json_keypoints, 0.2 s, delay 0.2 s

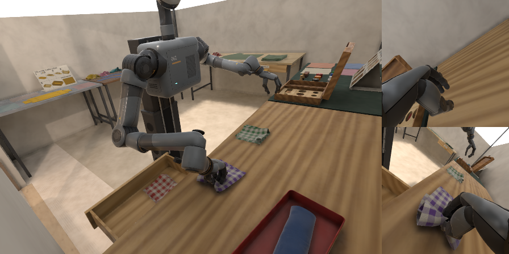R 421 -243 817, 1 6 -100, 4 100 6, 2, tips 16 40 121, 25 59 124, 6 60 123, -13 56 121. L 410 472 963, 21 3 -98, -96 -19 -21, 28, tips 17 -25 124, 26 -69 125, 6 -69 125, -15 -69 121. Base. Camera 749 -716 1379, -58 66 -47, 78 61 -11
{"right": {"points": [419.7, -250.2, 936.9, 420.8, -254.4, 816.4, 421.7, -232.0, 817.7], "thumb": [16.3, 40.2, 120.8], "index": [24.6, 58.5, 123.7], "middle": [5.6, 59.7, 123.4], "ring": [-13.4, 56.0, 121.0]}, "left": {"points": [385.0, 468.8, 1080.3, 387.1, 467.6, 957.9, 433.1, 476.5, 968.0], "thumb": [16.9, -24.6, 123.6], "index": [25.5, -68.9, 124.7], "middle": [5.6, -69.1, 124.7], "ring": [-14.6, -69.3, 121.1]}, "base": [0.0, 0.0, 0.000]}

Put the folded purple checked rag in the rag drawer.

{"right": {"points": [418.9, -248.1, 946.7, 419.7, -252.6, 826.4, 420.6, -232.7, 827.3], "thumb": [19.3, 58.2, 113.8], "index": [23.6, 45.7, 119.9], "middle": [5.6, 52.7, 121.4], "ring": [-13.4, 55.1, 121.0]}, "left": {"points": [385.7, 468.8, 1080.0, 387.6, 467.5, 957.7, 433.7, 476.5, 967.7], "thumb": [16.8, -24.7, 123.6], "index": [25.3, -68.8, 124.7], "middle": [5.6, -69.0, 124.7], "ring": [-15.0, -69.6, 121.3]}}
